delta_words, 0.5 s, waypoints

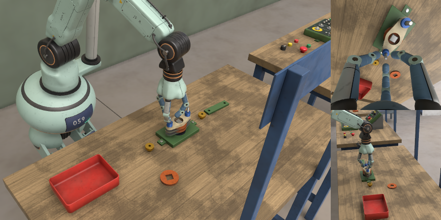R 48 682 852, 1 100 1, 69 0 -73, 30, tips 0 -23 147, 20 11 147, -20 11 147. Base. Camera 791, 3 61 79, 100 -5 0

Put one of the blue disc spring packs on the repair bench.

R down 32 near 1 tipaway 0 close 1t500500500i500500500m500500500 B500500500
